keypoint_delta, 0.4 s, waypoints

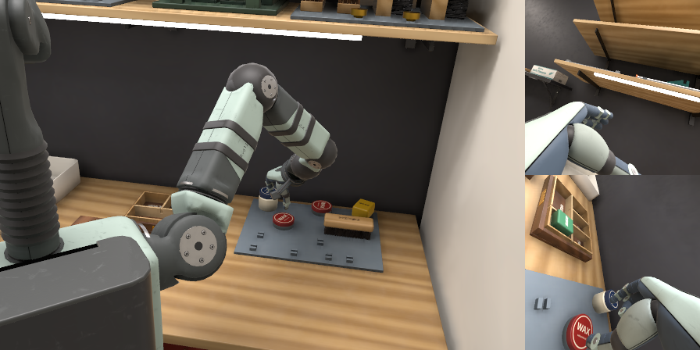R 65 589 1097, 8 96 27, -55 -18 81, 35, tips 12 7 104, 12 72 105, 5 36 62, -8 34 55. L -643 309 862, 75 14 65, 55 41 -72, 81, tips 13 10 103, 18 -89 104, 3 -89 105, -11 -90 102. Base. Camera 1496, 2 43 90, 100 -4 0

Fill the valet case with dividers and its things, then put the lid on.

R638496522443503451485513461t500500500i500500500m500500500r500500499 B500500500
